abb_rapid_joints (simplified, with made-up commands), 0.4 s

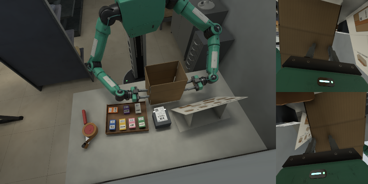R joints 15 35 -26 91 -68 59 98, 561 -147 154, 17 96 -22, -99 17 -1, 45. L joints 56 40 -82 66 -24 68 70, 612 143 154, -17 -96 -23, 98 -17 0, 45. Torso joints 731. Base. Camera 1058 -328 1066, -50 11 -86, 33 94 -7
T_ROB_R: MoveAbsJ [15.2,35.0,-25.9,91.3,-67.7,59.4,98.0], v10, fine, tool0;
T_ROB_R: g_MoveTo 45.4;
T_ROB_L: MoveAbsJ [55.9,39.6,-81.9,66.4,-24.3,67.7,69.7], v10, fine, tool0;
T_ROB_L: g_MoveTo 44.9;
Set_torso [731.5];
Set_base [0.0,0.0,0.0];

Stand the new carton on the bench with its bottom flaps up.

T_ROB_R: MoveAbsJ [15.4,34.3,-26.5,89.9,-67.6,59.8,97.0], v30, fine, tool0;
T_ROB_L: MoveAbsJ [55.4,38.8,-82.1,65.7,-24.6,67.3,69.4], v30, fine, tool0;
